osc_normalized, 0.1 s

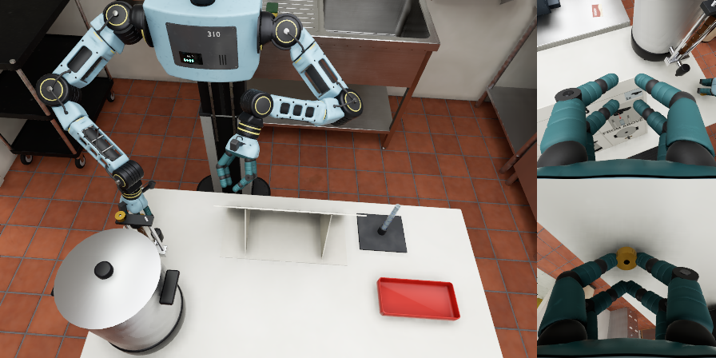R 457 -231 901, 18 -10 -98, 51 86 0, 17, tips 18 -16 130, 19 17 130, -19 4 126, -19 -5 126. L 485 118 1201, 67 -24 -71, -34 -94 0, 17, tips 19 17 131, 19 -17 131, -19 -17 131, -19 17 131. Base. Camera 1004 223 1984, -57 -1 -82, -6 100 3

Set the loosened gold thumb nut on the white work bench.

[0.000, 0.000, 0.000, 0.000, 0.001, -0.007, 0.95, 0.000, -0.085, 0.047, 0.000, 0.134, 0.118, 0.000, 0.088, 0.075, 0.000, -0.088, 0.075, 0.000, 0.000, 0.000, 0.000, 0.000, 0.000, 0.68, 0.000, 0.000, 0.000, 0.000, 0.000, 0.000, 0.000, 0.000, 0.000, 0.000, 0.000, 0.000, 0.000, 0.000, 0.000]
